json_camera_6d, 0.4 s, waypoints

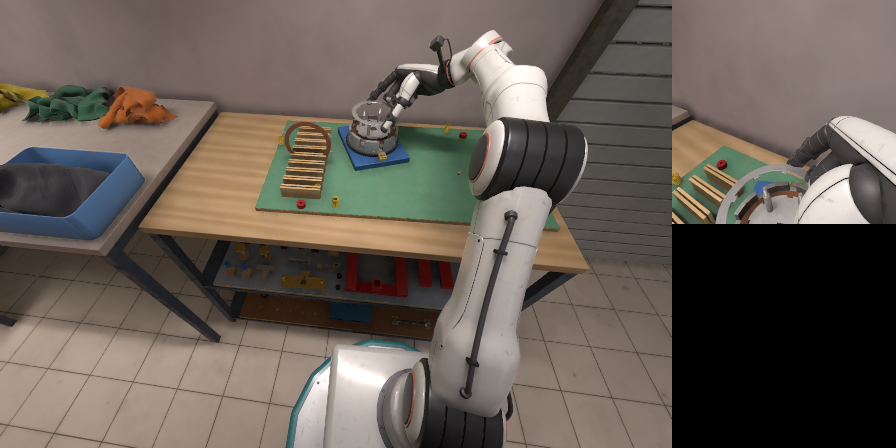R 126 -336 797, -65 56 51, -20 -78 60, 91, tips 21 -10 177, 21 141 178, 9 64 89, -14 61 79, -31 60 72. Base. Head 5 52. Camera 1313, 0 -62 -78
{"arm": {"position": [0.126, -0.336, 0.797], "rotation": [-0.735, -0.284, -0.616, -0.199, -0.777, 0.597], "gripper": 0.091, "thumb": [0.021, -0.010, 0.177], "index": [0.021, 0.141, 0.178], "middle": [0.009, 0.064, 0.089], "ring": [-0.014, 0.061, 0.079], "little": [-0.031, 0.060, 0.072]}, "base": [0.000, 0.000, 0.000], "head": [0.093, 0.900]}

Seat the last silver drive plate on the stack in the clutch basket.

{"arm": {"position": [0.129, -0.335, 0.801], "rotation": [-0.728, -0.289, -0.622, -0.208, -0.771, 0.601], "gripper": 0.077, "thumb": [0.021, 0.005, 0.180], "index": [0.022, 0.125, 0.181], "middle": [0.009, 0.064, 0.089], "ring": [-0.015, 0.061, 0.080], "little": [-0.031, 0.060, 0.072]}, "base": [0.000, -0.001, 0.000], "head": [0.093, 0.900]}
